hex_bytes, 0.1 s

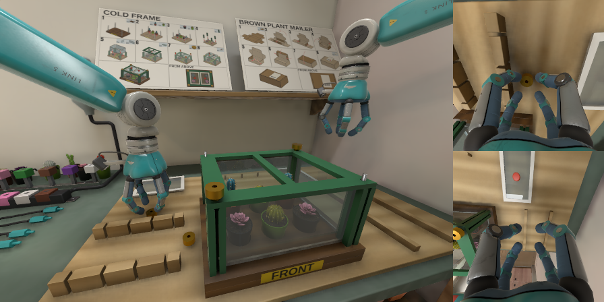R 315 69 417, 0 100 0, 87 0 -50, 35, tips 0 -24 123, 24 0 123, 0 24 123, -24 0 123. L -178 223 306, 2 100 -8, -84 6 54, 35, tips 0 24 123, 24 0 124, 0 -24 123, -24 0 123. Base. Camera 1110, 0 29 96, 100 0 0

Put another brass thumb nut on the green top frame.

800800800800800800BA180080080080080080080080080080080080080380284E800800800B8C800800800800800800800800800800800800800800800
